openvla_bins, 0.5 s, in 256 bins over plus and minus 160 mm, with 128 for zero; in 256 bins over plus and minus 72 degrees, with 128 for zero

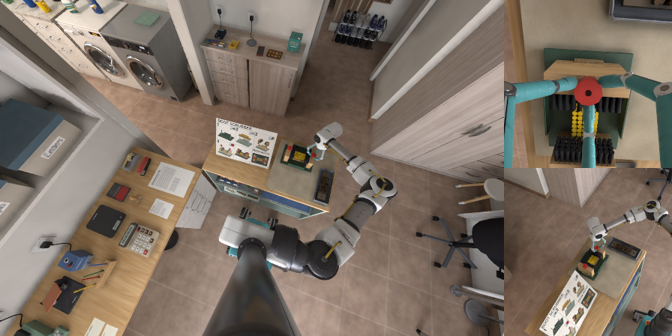R 429 -91 1165, 0 36 93, -72 65 -25, 30, tips 0 -21 198, 19 10 199, -18 12 199. Base. Camera 1185, -1 -36 -93

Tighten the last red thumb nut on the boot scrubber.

129 128 128 128 166 226 22 128 128 128 128 128 128 128 128 128 128 128 128
